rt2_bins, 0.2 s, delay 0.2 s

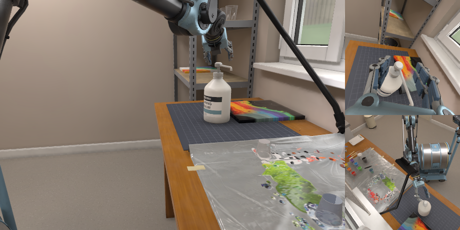R 182 942 289, -28 83 -49, 90 41 18, 70. Camera 644 48 353, -59 75 -30, 79 62 -2

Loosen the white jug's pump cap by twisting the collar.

0 121 125 130 122 128 97 105
